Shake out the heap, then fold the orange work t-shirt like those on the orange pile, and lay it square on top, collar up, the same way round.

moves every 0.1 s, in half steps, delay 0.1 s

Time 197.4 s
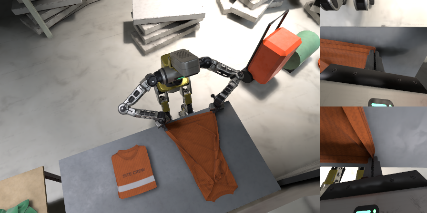C562 R492907414503600501416503446003e420851429 L599900443499600500599501513003e644854500

L473472505501496496500
L472474507e495490473
L470474506501496498500e498480470
L469476503501494498500e496478464
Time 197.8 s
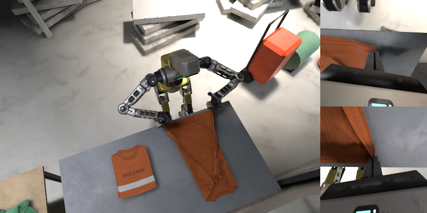C562 R492907414503600501416503446003e420851429 L593893445501600500599499516003e643852493

L467478503501496496500e495478462
L465482502501496496500e490478458
L463484501501496498500e489478460
L464488499503496499500e487478459
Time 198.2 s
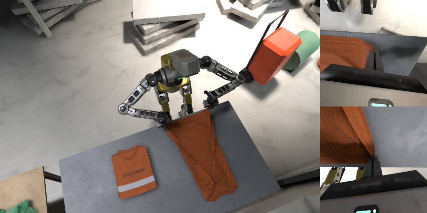C562 R492907414503600501416503446003e420851429 L585889445504600501598496520003e641847484

L462494499501496498500e486478458
L460500498501496498500e482480457
L461504496501496498500e479480458
L463508495501494498500e478480460
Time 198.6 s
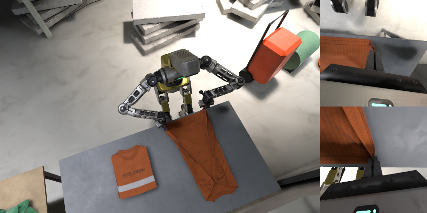C562 R492907414503600501416503446003e420851429 L578888445505600502597494522003e638844477

L463510497501494498500e476484461
L463514495501496498500e473498464
L464516493501496498500e471508468
L466518494501494498500e471512470
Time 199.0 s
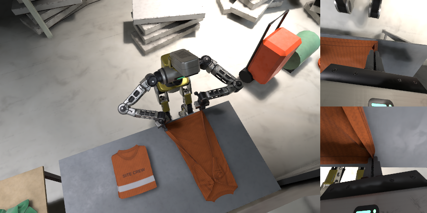C562 R492907414503600501416503446003e420851429 L569890444507600503596492526003e631842467

L469520493501494498500
L470526493501494498500
L474530495501494498500
L478532496500494500500
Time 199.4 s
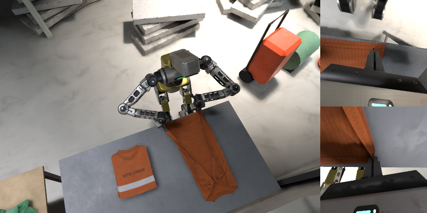C562 R492907414503600501416503446003e420851429 L562896443509600504595490530003e625845462

L481532495500494500500
L487528495501494498500
L491520497
L496510499
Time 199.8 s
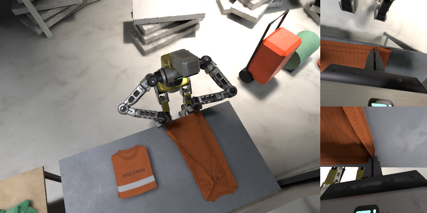C562 R492907414503600501416503446003e420851429 L558902442510599505593489534003e622849460

hold
hold
hold
L496510499498498499500
